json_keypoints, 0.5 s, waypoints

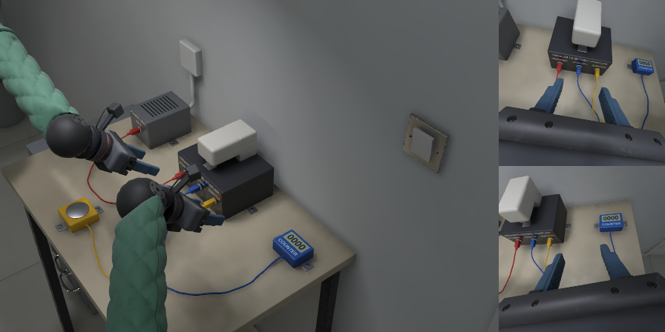R 815 163 185, 61 43 -66, 57 -82 0, 60. L 710 347 189, 70 26 -66, 35 -94 0, 60. Camera 689 -754 1082, 18 75 -64, 97 -22 1
{"right": {"points": [741.5, 111.0, 263.7, 792.3, 195.7, 184.7, 838.2, 130.3, 184.5]}, "left": {"points": [625.8, 316.3, 268.2, 724.1, 310.1, 188.7, 696.2, 384.9, 188.5]}}

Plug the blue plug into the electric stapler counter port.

{"done": true}
